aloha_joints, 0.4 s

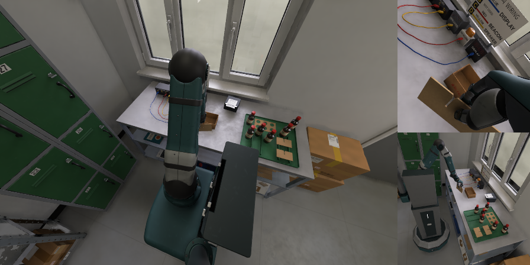R joints 81 30 131 -13 -5, 139 -437 882, -7 8 -99, 23 -97 -9, 0, tips 15 46 123, 21 59 124, 5 60 123. Torso joints 664. Base. Head -72 54. Camera -37 104 1606, 18 -55 -81, -95 -32 0
[1.419, 0.519, 2.293, -0.227, -0.095, 0.00, 0.015, 0.046, 0.123, 0.021, 0.059, 0.124, 0.005, 0.060, 0.123, 0.664, 0.000, 0.000, 0.000, -1.248, 0.949]

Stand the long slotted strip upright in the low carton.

[1.456, 0.622, 2.084, -0.234, -0.026, 0.00, 0.016, 0.055, 0.119, 0.021, 0.052, 0.122, 0.005, 0.055, 0.121, 0.664, 0.000, 0.000, 0.000, -1.248, 0.949]
